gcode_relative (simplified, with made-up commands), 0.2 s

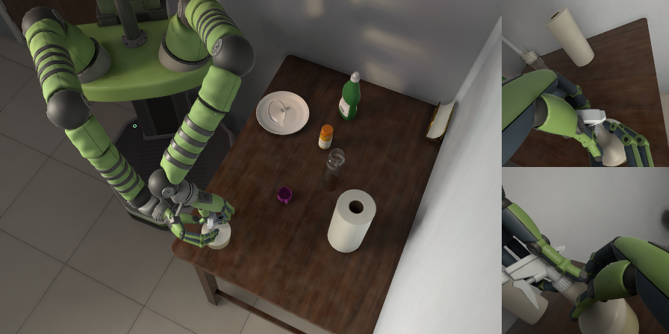R 641 201 107, 3 96 -27, 100 -2 6, 36, tips 15 14 147, 23 64 145, 6 66 144. L 642 204 152, 0 0 -100, -5 -100 0, 40, tips 15 -6 146, 23 -61 144, 6 -62 144. Camera 1227 278 1487, -49 4 -87, 13 99 -3

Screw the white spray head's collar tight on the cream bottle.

T1 G91 G1 X0.0 Y0.0 Z0.0 A0.0 B0.0 C0.0 S20.6
T2 G91 G1 X-0.7 Y0.1 Z0.2 A0.1 B0.0 C-5.3 S14.6
T2 M100 (thumb) 1.1 -24.5 -0.3
T2 M100 (index) -1.9 14.5 -6.7
T2 M100 (middle) 0.0 8.0 -4.1
